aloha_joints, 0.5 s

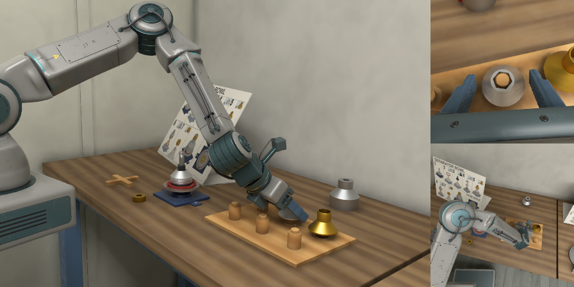R joints 14 62 -47 109 131 56 55, 524 -426 840, 70 -27 -67, -36 -93 0, 70. Torso joints 524. Base. Camera -319 -883 1201, 76 61 -22, 63 -77 3
[0.247, 1.079, -0.822, 1.903, 2.292, 0.981, 0.967, 0.64, 0.524, 0.000, 0.000, 0.000]

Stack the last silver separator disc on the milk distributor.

[0.247, 1.080, -0.822, 1.901, 2.294, 0.980, 0.967, 0.47, 0.524, 0.000, 0.000, 0.000]
